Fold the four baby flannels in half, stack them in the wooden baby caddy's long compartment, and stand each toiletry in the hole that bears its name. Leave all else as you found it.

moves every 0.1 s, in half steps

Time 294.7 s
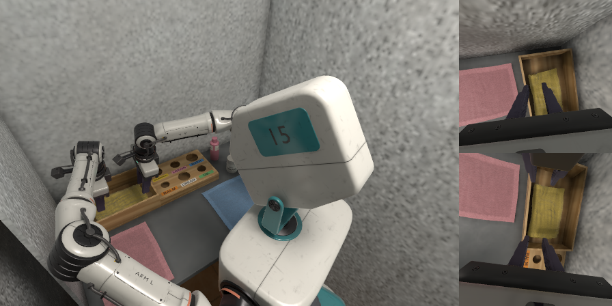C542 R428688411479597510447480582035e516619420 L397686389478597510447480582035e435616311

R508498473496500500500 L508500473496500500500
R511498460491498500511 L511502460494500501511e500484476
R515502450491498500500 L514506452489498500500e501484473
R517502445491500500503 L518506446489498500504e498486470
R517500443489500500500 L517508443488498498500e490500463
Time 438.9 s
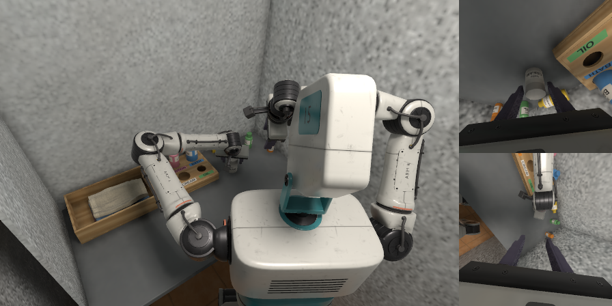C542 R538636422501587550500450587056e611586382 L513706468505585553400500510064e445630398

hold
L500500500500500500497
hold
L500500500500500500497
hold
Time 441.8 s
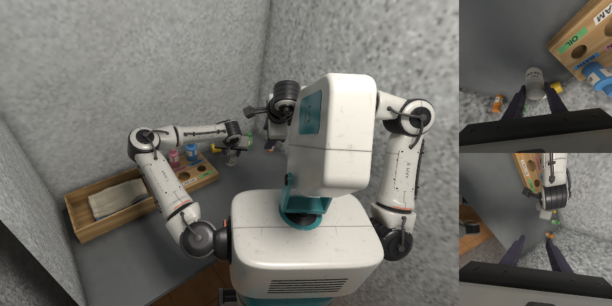C542 R538636422501587550500450587056e611586382 L510694467504585552400500508047e443625395

L472476490500492500500
L464486487500490500500
L461494484500488500500
L458498483500488500500e477496477
L457498482500488500500e476496475
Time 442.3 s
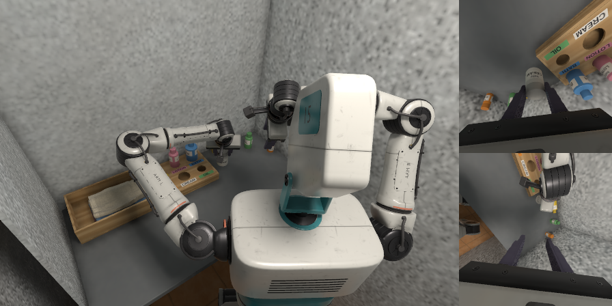C542 R538636422501587550500450587056e612586382 L501691464500585553400500499047e437624390

L456498480500488500500e476500475
L454500479500488500500e475502474
L452500479500486500500
L451500478500486500500
L453498477500486500500
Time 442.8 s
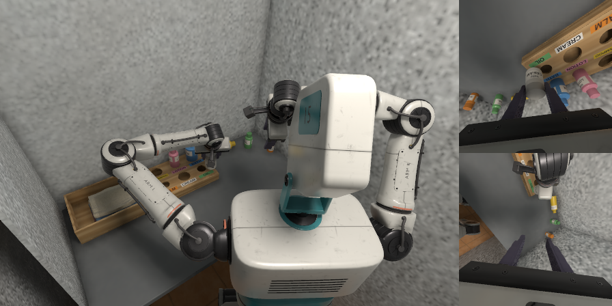C542 R538636422501587550500450587056e612586382 L487691457493585553401501485047e430625382

L453498477499488503500
L454498479498488501500
L454500480500488500500
L457500482500488500500
L459500481500488500500
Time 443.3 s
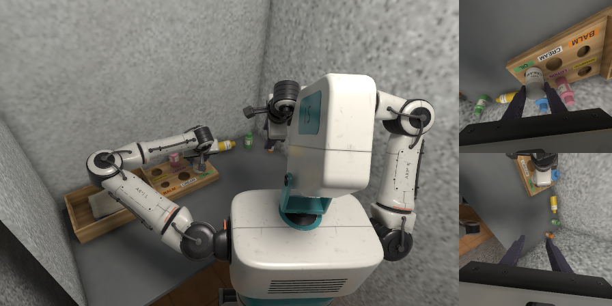C542 R538636422501587550500450587056e612586382 L474691452487585551403501474047e423628374

L460500483500490500500e487504475
L462500484500490500500
L465500485500490500500
L466502486498490501500
L469508489499492503500
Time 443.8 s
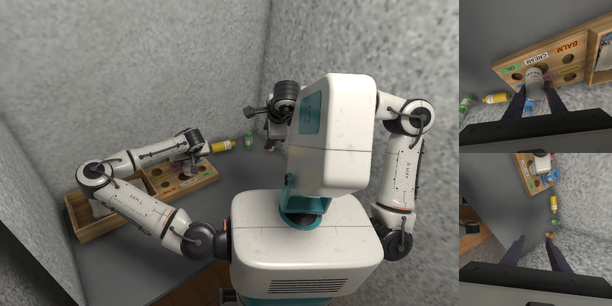C542 R538636422501587550500450587056e612586382 L464691447482585549406500465047e419630367

L473512492501494502500
L480514494500496500500
L486512497500496500500
L491508500
L495504498
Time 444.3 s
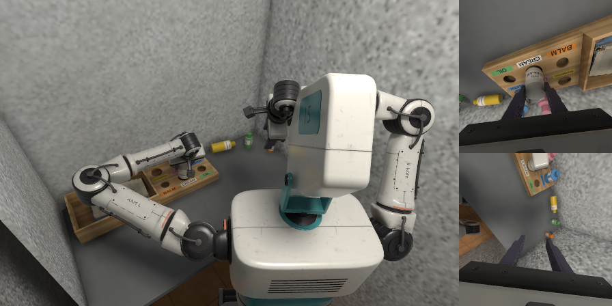C542 R538636422501587550500450587056e612586382 L460695446480585549407500462047e417633364

hold
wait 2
L501500502
L501502502
L500506500
L500506500
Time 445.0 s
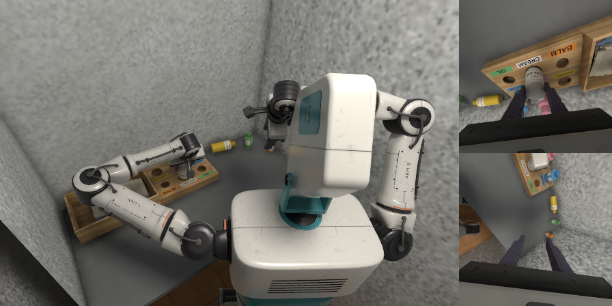C542 R538636422501587550500450587056e611586382 L460695446480585549407500462047e417634364

L500506500
L500504500
L502504499
L502506499
L500506500
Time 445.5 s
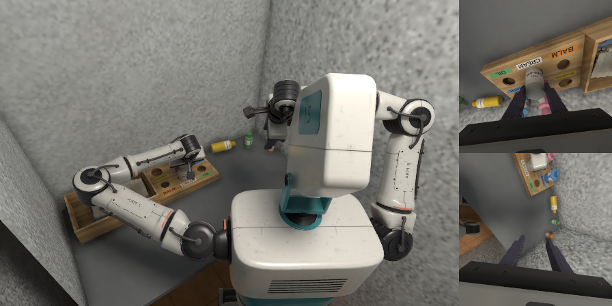C542 R538636422501587550500450587056e611586382 L460697446480585549407500462047e417634365

L499506498
L499506498
L500508500
L500510500
L500510500
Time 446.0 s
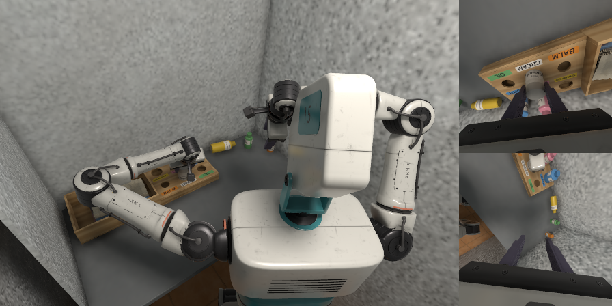C542 R538636422501587550500450587056e611586382 L460699446480585549407500462047e416635365

L500510500
L500510500
L500510500
L500510500
L500508500
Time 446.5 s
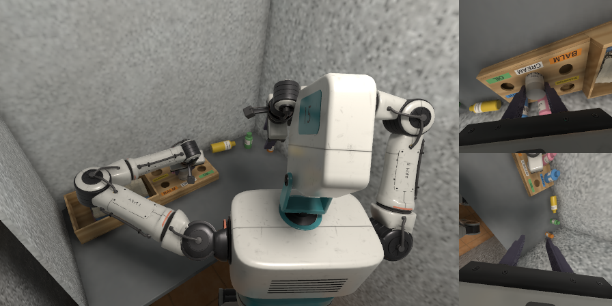C542 R538636422501587550500450587056e611586382 L460702446480585549407500462047e416636365

L502506499
L502504499
L500504500
L500504500
hold
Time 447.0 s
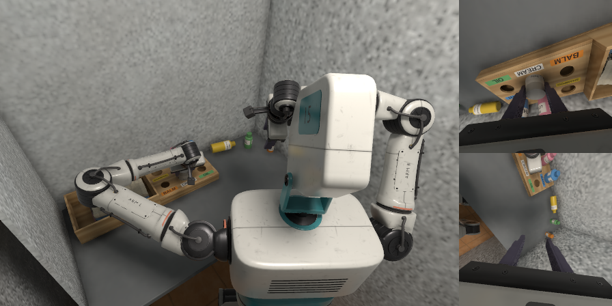C542 R538636422501587550500450587056e611586382 L460704446480585549407500462047e416636365

L500504500
hold
L500506500
L500508500
L500500500
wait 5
L500500500500500500523
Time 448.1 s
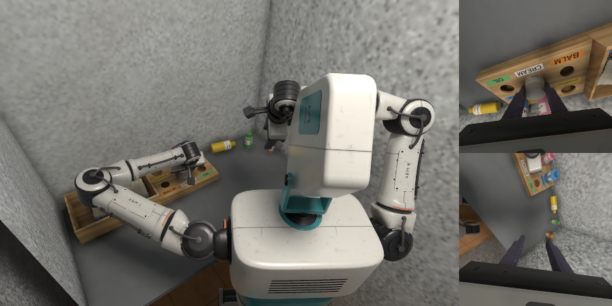C542 R538636422501587550500450587056e611586382 L460704446480585549407500462047e416637365

hold
hold
hold
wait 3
L501498497
L499492494
